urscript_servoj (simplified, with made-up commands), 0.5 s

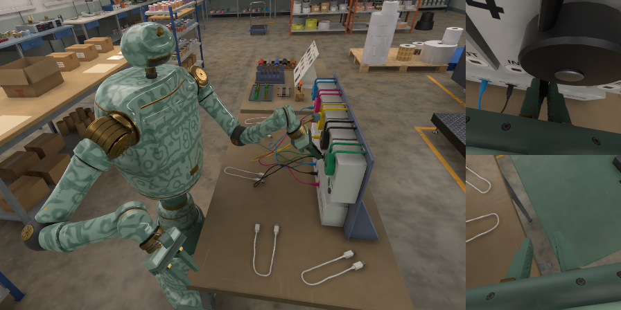R joints -28 48 26 139 64 -82 46, 368 -397 1022, 67 0 -75, 1 -100 1, 32. L joints 40 1 -18 99 32 -121 68, 597 184 1070, 63 16 -76, 23 -97 -2, 13. Torso joints 408. Base. Camera 653 -685 1674, -35 73 -58, 92 40 -5
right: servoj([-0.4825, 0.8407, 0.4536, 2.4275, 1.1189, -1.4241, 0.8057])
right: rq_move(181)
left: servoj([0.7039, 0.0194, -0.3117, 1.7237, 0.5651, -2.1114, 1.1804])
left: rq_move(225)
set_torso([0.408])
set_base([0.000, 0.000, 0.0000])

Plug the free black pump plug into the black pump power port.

left: servoj([0.7104, 0.0251, -0.3120, 1.7104, 0.5598, -2.0882, 1.1726])
left: rq_move(255)
